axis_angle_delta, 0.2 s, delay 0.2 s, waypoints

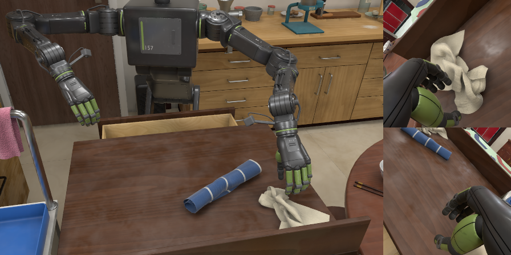R 480 -173 916, -4 15 -99, 69 71 8, 36, tips 15 21 124, 21 73 126, 4 72 125, -12 73 122, -28 75 109. L 654 431 835, 3 6 -100, -97 -23 -4, 48, tips 15 -15 124, 21 -78 126, 4 -78 126, -13 -79 121, -28 -81 109. Base. Camera 1407 209 1496, -84 -5 -54, -7 100 1

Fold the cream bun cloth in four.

right position: 0.0 0.0 0.0; rotation: -0.29 0.68 0.67 0.4; gripper: 3.6; thumb: 0.0 -0.1 0.0; index: 0.0 0.0 0.0; middle: 0.0 0.0 0.0; ring: 0.0 0.0 0.0; little: 0.0 0.0 0.0
left position: -0.2 -0.2 -0.2; rotation: -0.08 0.01 1.00 13.0; gripper: 4.7; thumb: 0.0 0.0 0.0; index: 0.0 -0.1 0.0; middle: 0.0 0.0 0.0; ring: 0.0 0.0 0.0; little: 0.0 0.2 0.0
base: 0.0 0.0 0.0
